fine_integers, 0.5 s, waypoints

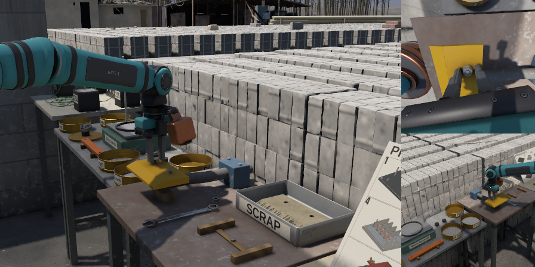R 661 368 112, 0 0 -100, 97 26 0, 28. Camera 252 -833 511, 40 88 -25, 91 -42 -1
66129,36759,11173,-19134,-24877,33,2775

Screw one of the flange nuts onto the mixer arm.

66152,36815,11240,-192,-31393,-5,2775
